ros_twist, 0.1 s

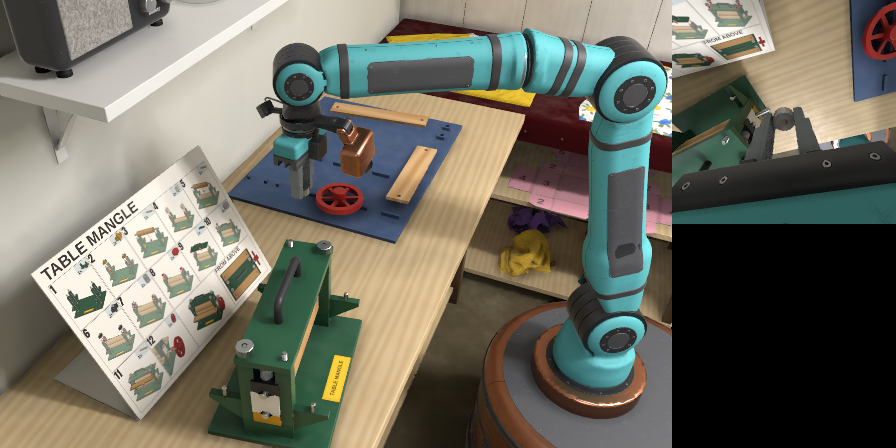R 684 264 237, 0 -1 -100, -14 -99 1, 25. Base. Camera 299 1205 934, 25 -75 -61, -94 -33 1

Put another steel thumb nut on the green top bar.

twist: {linear: {x: -0.039, y: 0.222, z: 0.035}, angular: {x: -0.06, y: 0.05, z: 0.50}}
gripper: {position: 0.014}
cmd_vel: {linear: {x: 0.000, y: 0.000}, angular: {z: 0.00}}
